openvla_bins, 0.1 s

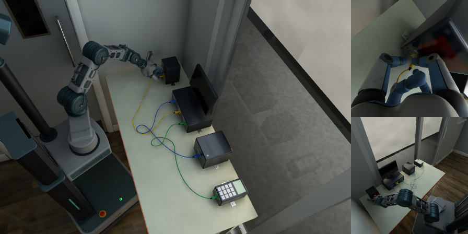R -116 -277 1720, 52 30 80, 33 79 -51, 28, tips 0 -22 157, 20 0 156, 0 25 155, 24 0 98. Base. Camera 2124, 5 -56 -83

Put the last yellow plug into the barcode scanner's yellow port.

125 129 127 131 136 125 44 128 128 128 128 128 128 128 128 128 128 128 128 128 128 128
